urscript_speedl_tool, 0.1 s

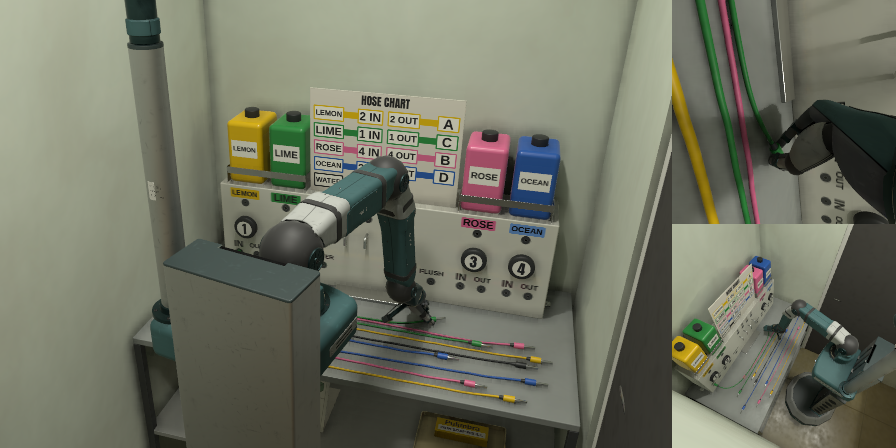R 274 1058 1516, 58 81 5, -8 0 100, 4, tips 15 31 125, 16 56 125, 7 43 68. Base. Camera 1072, 0 45 89, 100 -1 0

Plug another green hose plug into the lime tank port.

speedl(in_tool([0.000, 0.000, 0.000, 0.00, 0.00, 0.00]), a=5)
rq_move(255)
set_thumb([0.000, 0.000, 0.000])
set_index([-0.003, 0.012, 0.011])
set_middle([0.000, 0.000, 0.000])
set_base([0.000, 0.000, 0.00])
